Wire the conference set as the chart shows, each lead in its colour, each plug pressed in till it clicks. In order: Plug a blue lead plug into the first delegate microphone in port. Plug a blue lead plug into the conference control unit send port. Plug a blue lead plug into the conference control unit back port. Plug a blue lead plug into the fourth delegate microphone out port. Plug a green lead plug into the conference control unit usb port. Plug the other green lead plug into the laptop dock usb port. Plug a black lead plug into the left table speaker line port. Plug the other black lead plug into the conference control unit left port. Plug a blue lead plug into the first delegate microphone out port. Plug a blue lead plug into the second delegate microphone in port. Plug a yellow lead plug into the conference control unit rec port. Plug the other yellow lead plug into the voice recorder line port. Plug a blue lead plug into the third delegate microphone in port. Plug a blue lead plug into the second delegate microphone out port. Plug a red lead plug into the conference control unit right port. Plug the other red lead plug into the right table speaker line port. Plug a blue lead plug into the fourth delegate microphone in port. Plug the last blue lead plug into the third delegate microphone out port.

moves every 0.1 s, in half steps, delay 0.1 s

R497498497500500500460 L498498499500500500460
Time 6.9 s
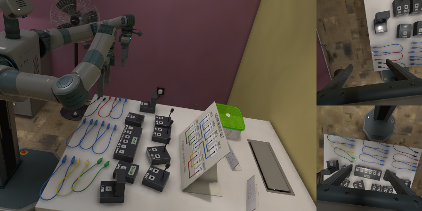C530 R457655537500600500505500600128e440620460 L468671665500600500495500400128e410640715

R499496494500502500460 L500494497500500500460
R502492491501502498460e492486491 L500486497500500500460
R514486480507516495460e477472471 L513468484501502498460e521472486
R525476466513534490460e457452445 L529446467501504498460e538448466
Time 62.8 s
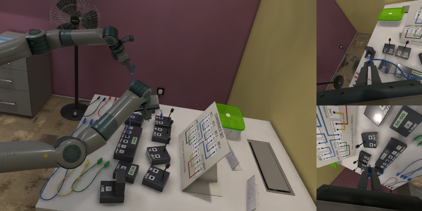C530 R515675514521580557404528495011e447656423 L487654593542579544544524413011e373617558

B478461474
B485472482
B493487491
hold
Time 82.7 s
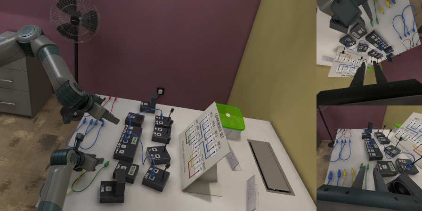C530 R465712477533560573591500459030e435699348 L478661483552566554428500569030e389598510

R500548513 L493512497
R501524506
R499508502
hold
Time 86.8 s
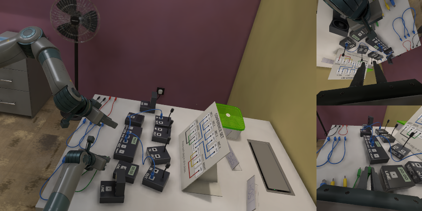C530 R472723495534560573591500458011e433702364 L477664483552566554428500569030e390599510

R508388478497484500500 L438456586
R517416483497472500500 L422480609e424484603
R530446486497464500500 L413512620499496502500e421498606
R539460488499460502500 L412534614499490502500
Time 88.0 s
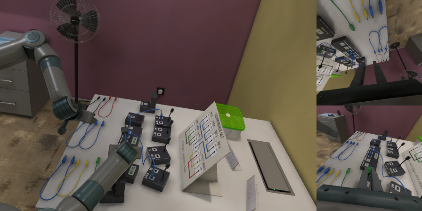C530 R494702489495560580600500506011e445677367 L449688511519564574403500525030e385608525

R546522501 L534614404504482498500e582600381
R537524502 L540610404501492498500
R530526501 L542604408
R526526500 L538594418
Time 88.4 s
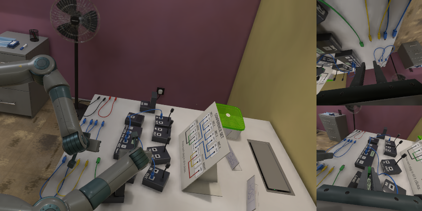C530 R502707489494560580600500508011e445674375 L455708495509562578401499512030e401624503

R517524501 L530578434
R510520500 L521560455
R504514501 L512538476
R500508500 L505520491
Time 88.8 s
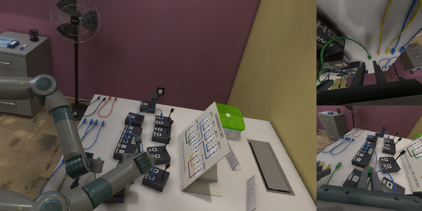C530 R506711489494560580600500508011e444674380 L460722484509562578401499512030e406638489

L500508497
R497500500
hold
L499498502
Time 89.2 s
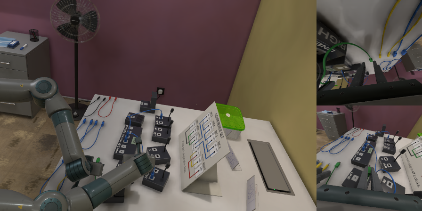C530 R506713489494560579600499508011e444674381 L461724483510562578401500513030e407640487

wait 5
R494496501
hold
hold
R496498499
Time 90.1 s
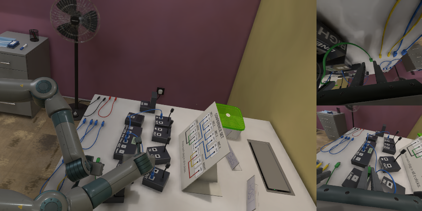C530 R506712489494560579600499508011e444674381 L461724483510562578401500513030e406640487

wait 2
L498496509500500500495
L498498519
L497502542500496500500
L496510559500494500500e494508529
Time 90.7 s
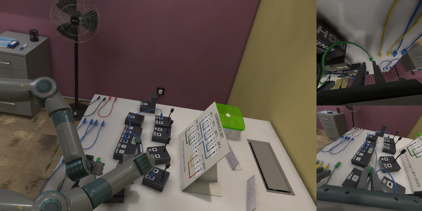C530 R506712489494560579600499508011e444674380 L461724484510562578401500513025e406640488

L496522569500490500500e494514529
L495532566500488500500
L495540553500488500500
L497540539
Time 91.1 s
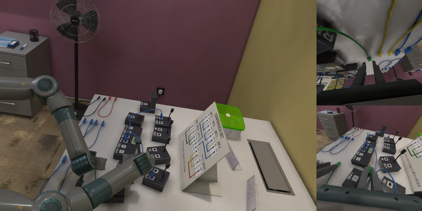C530 R506713489494561579600500508011e444674380 L461727495506562579400500508025e405641493

L498530522
L498516509
L497506503
hold
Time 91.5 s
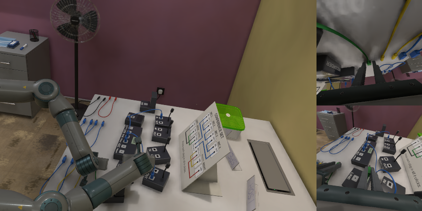C530 R506712489494561579600500508011e444674380 L461733500503562579400499504025e405646495

hold
L499502502500500500475
hold
hold
hold
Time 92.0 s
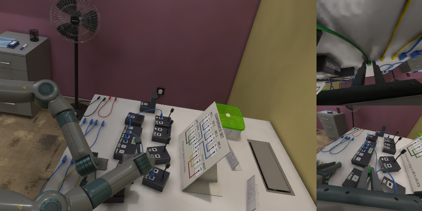C530 R506712489494560579600499508011e444674380 L461733500503561579400500504025e405646495

hold
hold
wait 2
R496494499
R496488499 L496500502
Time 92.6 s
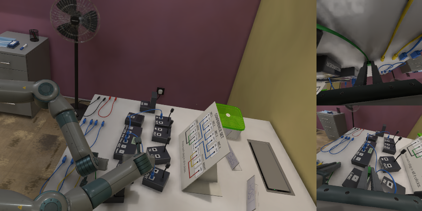C530 R506712489494560579600499508011e444674381 L461733500503561579400500504015e405646495

R494476501 L496492502
R492464501 L494486501
R490464500 L496480499
R491472498 L496480499
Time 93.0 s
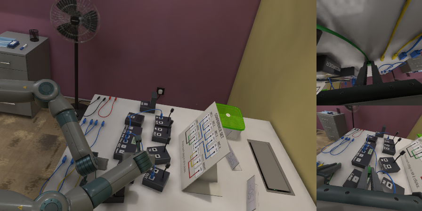C530 R506709489494561579600499508011e445673379 L461733500503561579400500505015e405646495

hold
hold
R496496502
hold
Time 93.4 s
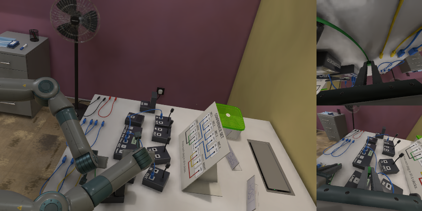C530 R505706489494561579600499508011e445672378 L460731500503562579400499504015e404644496

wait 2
R496496499 L497496500
R496490499e498488509 L497490500e501494496
R497480497e498478509 L497480500e501484496
R497468500e498466512 L498468499e501474496
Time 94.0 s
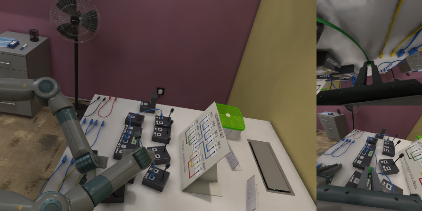C530 R505706489494561579600500508011e445672378 L460730500503561579400499504015e404644496

R496458499e498458512 L498458499e501466496
R497448500e500448510 L497448500e500456497
R497436500e501442508 L499438502e500448500
R496438499e501444508 L497438500e500450500
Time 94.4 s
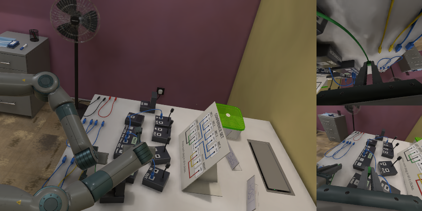C530 R505699489494560579600500508011e445665378 L461723500503561579400500504015e405637496

R496442499e500446510 L497444500e501454498
R497444500e498444512 L497446500e501454498
R497446500e498444512 L497446500e500454497
R497444500e498444512 L497444500e500454497
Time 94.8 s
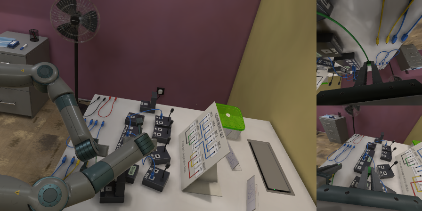C530 R505689489494561579600500508011e446656378 L460713500503562579400500504015e404627496

R496446499e498446512 L497448500e501456496
R496444499e498444512 L497446500e500452497
R496442499e498442512 L497444500e501450496
R497442500e498440512 L497442500e500450497
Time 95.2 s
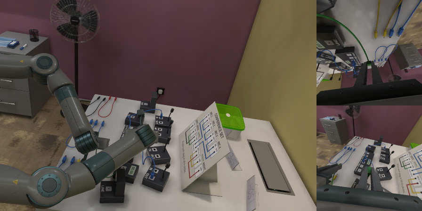C530 R505679489494561579600499508011e446646378 L460704500503561579400499504015e404618496

R497442500e498440512 L497442500e500450497
R497444500e498442512 L497444500e500452497
R496446499e498444512 L499448502e501454496
R496444499e498444512 L497446500e501454496
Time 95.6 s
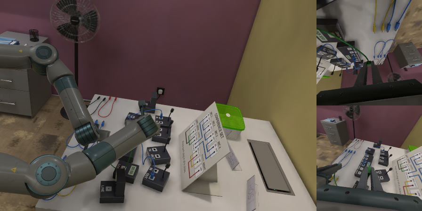C530 R505669489494560579600500508011e446636378 L460694500503562579400500504015e404608496

R496442499e498442512 L497442500e501450496
R496440499e498440512 L497440500e500448497
R496442499e498440512 L497442500e500450497
R497442500e498440512 L497444500e500452497
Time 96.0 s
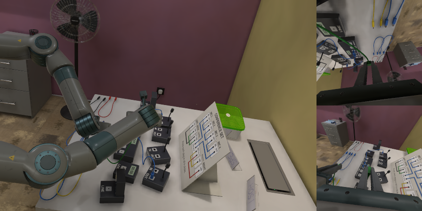C530 R505660489494560579600500508011e446627378 L461684500503561579400500504015e404598496

R497446500e500442513 L497446500e501454496
R497446500e498446512 L497448500e501456496
R496450499e498450512 L497450500e501458496
R496454499e497452513 L497456500e501462496
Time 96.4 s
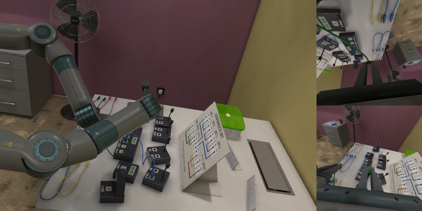C530 R505650489494561579600500508011e446617378 L461675500503562579400500504015e404588496

R496464499e496456515 L497464500e502470494
R494476501e497468513 L497478500e504482495
hold
hold
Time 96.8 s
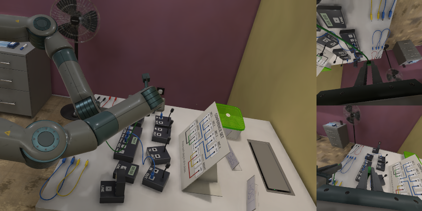C530 R505644489494560579600499508011e445610378 L461668500503562579400500504015e404582496

hold
hold
hold
R496496499
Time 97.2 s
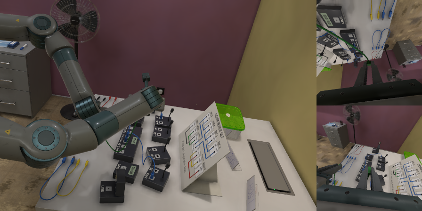C530 R505644489494560579600500508011e445610378 L461668500503562579400500504015e405581496

L497496500 B500501500
B501505499
B503510497
B504516495
B505522494
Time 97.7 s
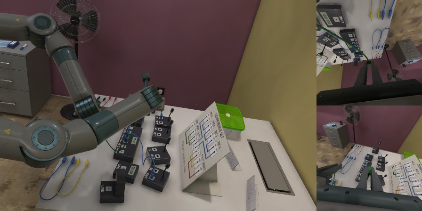C530 R505644490495560580600499507011e445610379 L461668501503561579400500505015e405581497

B506527493
B508532492
B509537490
B510541489
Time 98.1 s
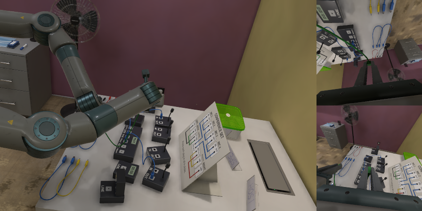C530 R505644498496560580600499505011e443610388 L461668509505561579400500507015e405581507

B511546488
B512550487
B513554485
B514558484
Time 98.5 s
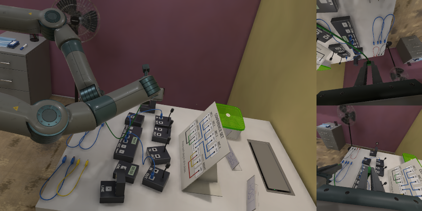C530 R506644510499560580600500502011e440610402 L462668523508561579401499510015e406581523

B515561484
B516564483
B517566482
B517569481
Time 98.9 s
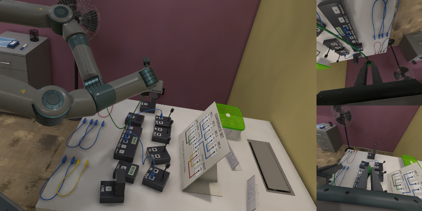C530 R507644527503560580600499497011e436610422 L464668542512561578401500515015e408581544

B517570481
B518572481
B519572481
B518573480
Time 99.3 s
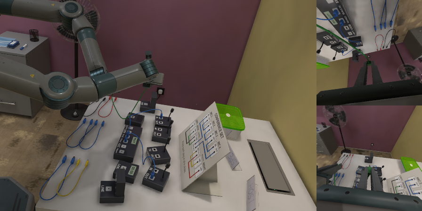C530 R510644546507560579600499491011e433610446 L468668564516561577402500521015e412581569

B518573480
B518573481
B518572481
B518571481
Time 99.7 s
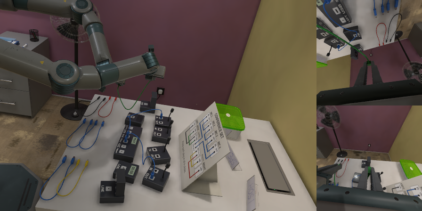C530 R514644566512560579599499485011e431610470 L473668586521561576404500527015e418581594

B518570481
B517568482
B516565483
B515562483
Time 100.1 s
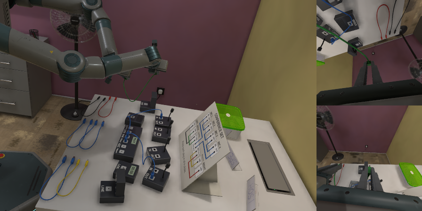C530 R519644585517561578598500480011e431610494 L480668607525562575405500532015e425581619

B514559484
B514556485
B513552486
B512548487
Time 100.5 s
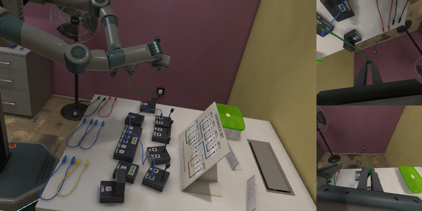C530 R524644600520561577597499475011e432610514 L486668625528562573407500536015e431581639

B510543488
B509538490
B508534491
B507529492
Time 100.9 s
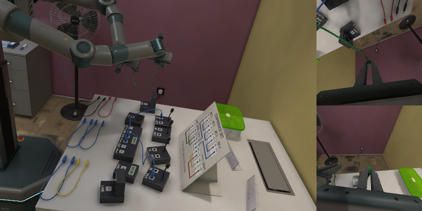C530 R529644612523561576596499472011e433610529 L491668638531562572408500540015e437581654

B506524493
B505518495
B503513497
B501507498
